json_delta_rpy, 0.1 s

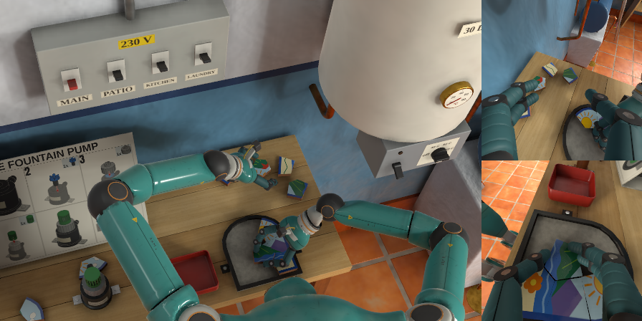R 379 40 29, -20 67 -72, 89 44 16, 33, tips 0 -25 145, 12 17 144, -12 31 147. L 550 47 176, 40 -57 -72, -82 -58 1, 72, tips 0 45 146, 12 -44 146, -12 -44 147. Base. Camera -480 273 1811, 54 -9 -84, -5 -100 7

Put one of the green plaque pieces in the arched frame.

{"right": {"position": {"x": 0.0, "y": 0.1, "z": -0.7}, "grip": 0.14}}
